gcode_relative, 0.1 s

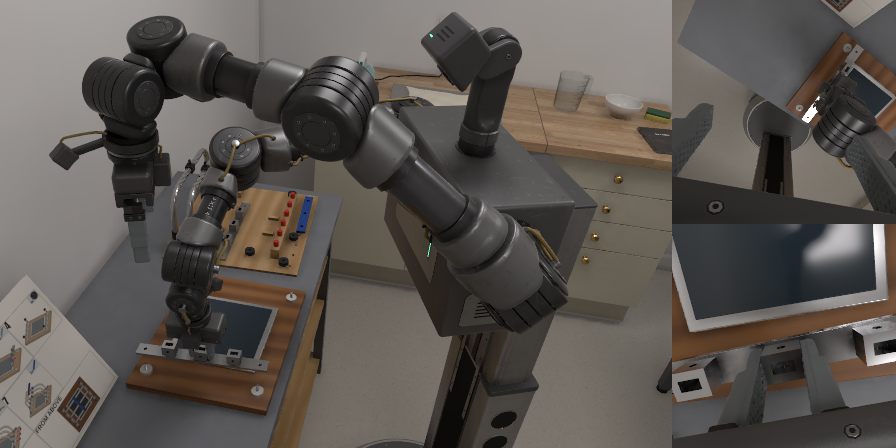R 536 -65 90, -6 -16 -98, -95 32 0, 28. L 594 99 538, 0 0 -100, 0 -100 0, 110. Base. Camera 502 821 1054, -21 -79 -58, -98 21 7

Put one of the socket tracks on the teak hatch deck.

T1 G91 G1 X2.0 Y4.9 Z-5.6 A-0.1 B0.2 C-0.7 S0.0
